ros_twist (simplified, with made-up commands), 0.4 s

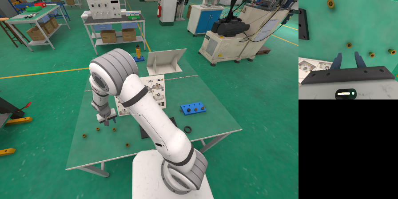R 391 382 911, 0 -1 -100, -38 93 0, 41. Base. Camera 1 144 1601, 64 -5 -76, -8 -100 0

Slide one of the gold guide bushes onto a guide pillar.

twist: {linear: {x: 0.011, y: 0.213, z: -0.063}, angular: {x: 0.00, y: 0.00, z: 0.00}}
gripper: {position: 0.041}
cmd_vel: {linear: {x: 0.000, y: 0.000}, angular: {z: 0.000}}
